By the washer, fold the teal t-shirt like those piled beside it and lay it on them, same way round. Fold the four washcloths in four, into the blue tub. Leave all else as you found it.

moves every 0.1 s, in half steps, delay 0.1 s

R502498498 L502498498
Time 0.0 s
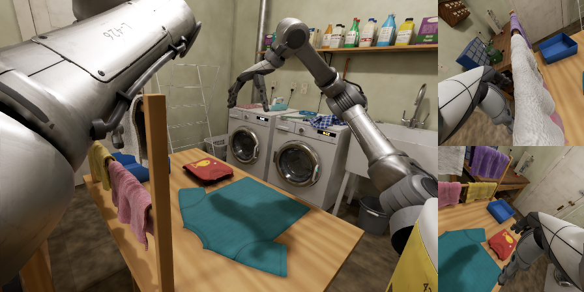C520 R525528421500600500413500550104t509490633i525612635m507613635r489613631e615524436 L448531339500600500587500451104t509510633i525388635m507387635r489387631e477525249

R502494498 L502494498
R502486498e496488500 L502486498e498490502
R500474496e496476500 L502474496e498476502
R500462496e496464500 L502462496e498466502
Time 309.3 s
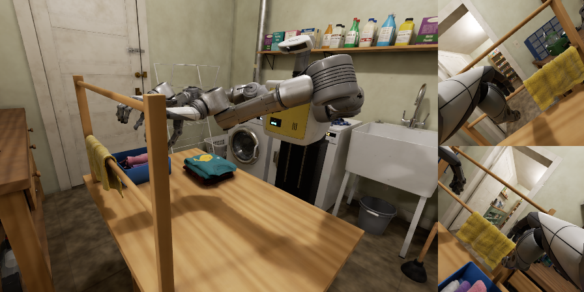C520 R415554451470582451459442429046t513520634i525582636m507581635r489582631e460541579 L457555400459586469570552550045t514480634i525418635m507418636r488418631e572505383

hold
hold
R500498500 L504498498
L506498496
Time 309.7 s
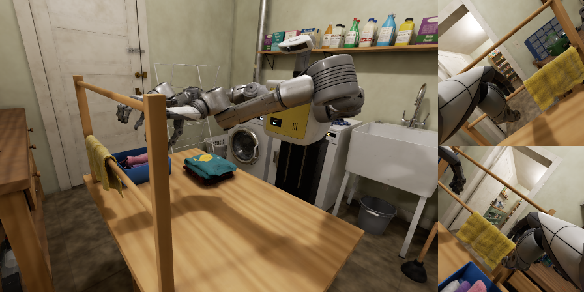C520 R415554451470582451459442429046t513520634i525582636m507581635r489582631e460541579 L457555400459586469570552550045t514480634i525418635m507418636r488418631e572505383

hold
R504498500
hold
hold
R498498494496508502500 L488500508494498508500
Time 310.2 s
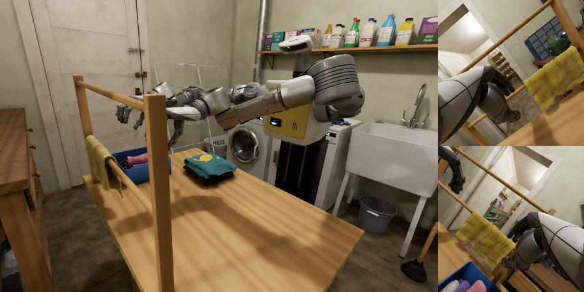C520 R415554451470582451459442429046t513520634i525582636m507581635r489582631e460541579 L457555399459586469570552550045t514480634i525418635m507418636r488418631e572505383

R494498488490516506500 L472500515490494516500
R490500486486518508500 L464504517488496518500e455530527
R488502488486518508500 L464504515486498518500e461528525
R488502486486514510500 L466502509486500518500e465530523
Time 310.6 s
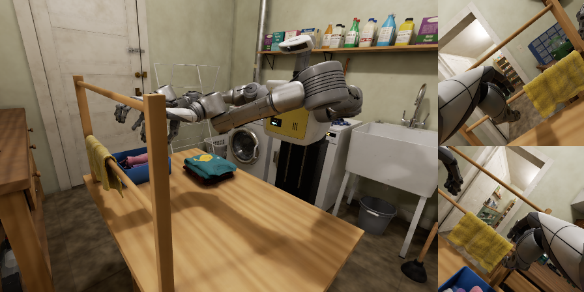C520 R413554449463578449455437437046t513520634i525582636m507581635r489582631e461549576 L452556402452580463564560548045t514480634i525418635m507418636r488418631e566509386

R488502482486510514500e509564466 L468504507488500518500
R484504478486508514500e511564462 L468504503488498518500
R482506478486508512500e513566458 L468504503488498516500
R482506478486508512500e517566456 L470504501490500514500
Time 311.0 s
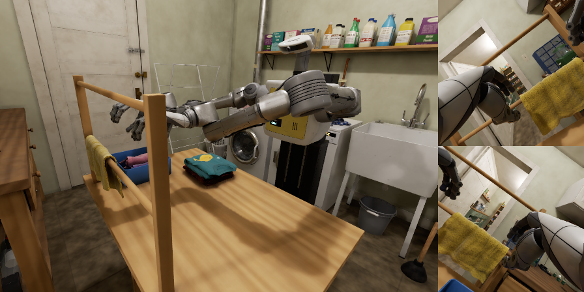C520 R409555444452568445456426449046t513520634i525582636m507581635r489582631e463566567 L442556403443568455554573542045t514480634i525418635m507418636r488418631e558517393

R484506478486508512500e519562454 L472502499490500514500
R486504478488508512500e519556452 L476502497490500514500
R484506480490506510500e519552452 L478504498492500512500
R484504482492506510500 L478504498492500512500
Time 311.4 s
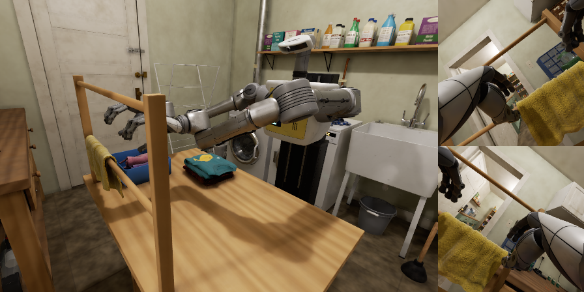C520 R404556440443558442460419458046t513520634i525582636m507581635r489582631e467577559 L436557403437559450547581536045t514480634i525418635m507418636r488418631e554522397

R488504484492504508500 L482502498492500510500
R496500490 L492500500
R500498496498502502500 L500498500
hold
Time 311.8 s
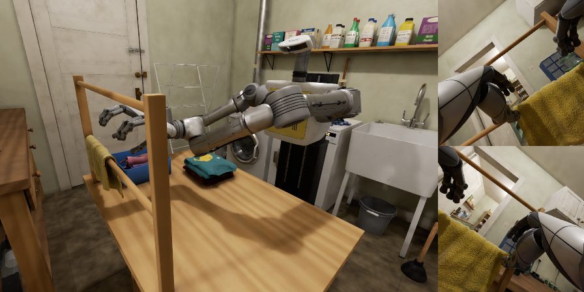C520 R401557437440553441462415463046t513520634i525582636m507581635r489582631e469582554 L432558402434553447542585533045t514480634i525418635m507418636r488418631e552525399

hold
R504498500
hold
R506496500
hold
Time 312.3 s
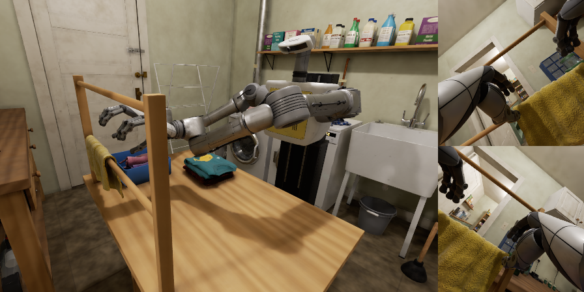C520 R401557437439553441462415463046t513520634i525582636m507581635r489582631e469582553 L432558402434553447542585533045t514480634i525418635m507418636r488418631e552525399

hold
hold
Re492486504
R504496498e478458518
Re467436525
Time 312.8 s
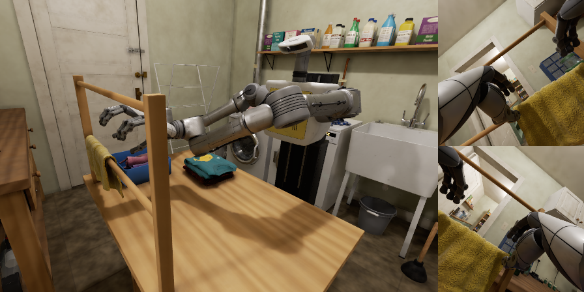C520 R402557437439553441462415463046t513520634i525582636m507581635r489582631e467578556 L432558402434553447542585533045t514480634i525418635m507418636r488418631e552525399

Re467428525
Re470422521
Re472418517
Re474418511
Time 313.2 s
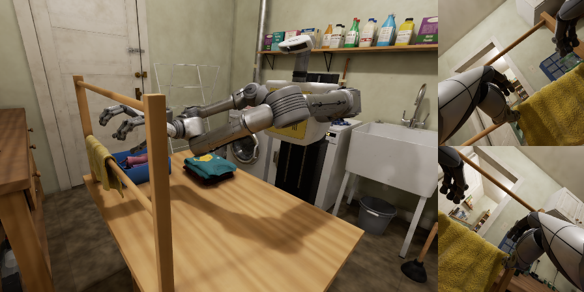C520 R402557436439553441462415463046t513520634i525582636m507581635r489582631e462566560 L432558402434553447542585533045t514480634i525418635m507418636r488418631e552525399

R504498500e478418506
Re482420502
Re486430496
hold
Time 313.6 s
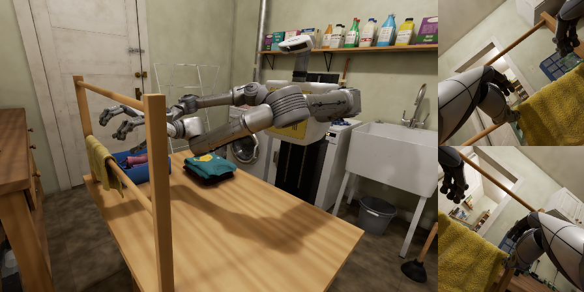C520 R402557436439552441462415463046t513520634i525582636m507581635r489582631e457549562 L432558402434553447542585533045t514480634i525418635m507418636r488418631e552525399

R502496500
hold
hold
hold
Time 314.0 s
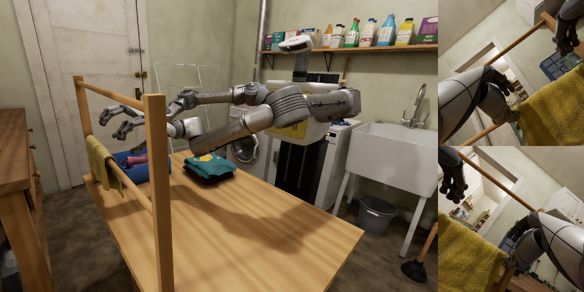C520 R401557437439553441462415463046t513520634i525582636m507581635r489582631e456544562 L432558402434553447542585533045t514480634i525418635m507418636r488418631e552525399

R500502494 L498502494
R494508488 L492506488
R488512482 L486512484
R484514478e499514468 L482514482500498502500
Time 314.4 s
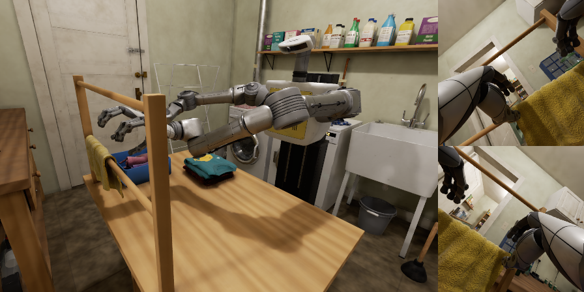C520 R400559434439553441462415463046t513520634i525582636m507581635r489582631e456546559 L430559400434553447542585533045t514480634i525418635m507418636r488418631e551527400

R485516476500502500500e499514464 L482514480
R485516476e501518466 L482514478
R484516478e501522464 L482514480
R484514478e503522466 L482512480
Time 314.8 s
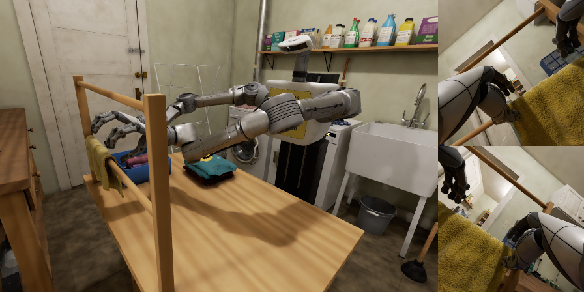C520 R395563429439553441462415463046t513520634i525582636m507581635r489582631e456549553 L425563396434553447541585533045t514480634i525418635m507418636r488418631e549531403

R486510482e503518470 L486510484
R492508486e503514476 L490508488500498502500
R498502492e500508480 L496502492
hold
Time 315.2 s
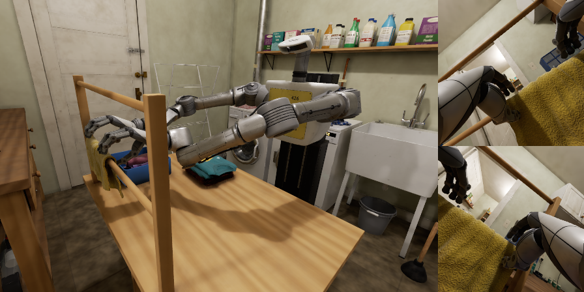C520 R393565426439553441462415463046t513520634i525582636m507581635r489582631e456551549 L422565393434553446541585533045t514480634i525418635m507418636r488418631e547534405

R504496500
hold
hold
hold
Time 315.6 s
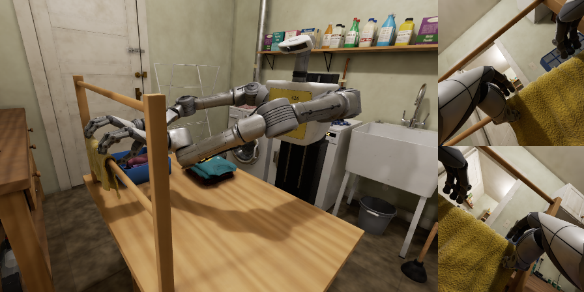C520 R393565426439553441462415463046t513520634i525582636m507581635r489582631e456551549 L422565393434552446540585533045t514480634i525418635m507418636r488418631e547534405

R502496500
hold
hold
hold
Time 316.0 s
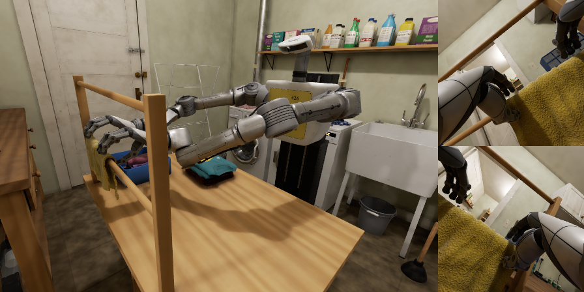C520 R393565426439553441462415463046t513520634i525582636m507581635r489582631e456551549 L422565393434552446541585533045t514480634i525418635m507418636r488418631e547534405

hold
hold
hold
hold
